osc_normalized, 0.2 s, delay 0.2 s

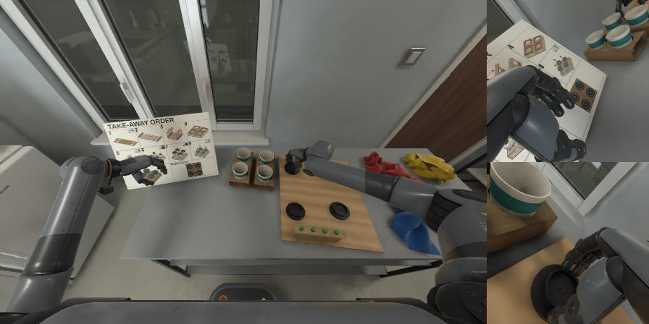R 652 -246 30, 0 0 -100, 96 27 0, 54, tips 15 10 124, 26 79 124, 6 82 125, -13 40 59. L 507 342 134, 13 -21 -97, -77 60 -23, 44, tips 17 -17 124, 26 -77 124, 6 -77 124, -15 -77 121. Base. Head 0 49. Camera 127 0 653, 66 0 -75, 0 -100 0

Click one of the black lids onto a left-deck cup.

[0.008, 0.049, 0.226, -0.012, -0.002, 0.020, 0.19, 0.000, -0.006, 0.000, 0.000, 0.007, 0.007, 0.000, 0.007, 0.003, 0.000, 0.003, -0.007, 0.000, 0.000, 0.000, 0.000, 0.000, 0.000, 0.09, 0.000, 0.000, 0.000, 0.000, 0.000, 0.000, 0.000, 0.000, 0.000, 0.000, 0.000, 0.000, 0.000, 0.000, 0.000, 0.000, 0.000]
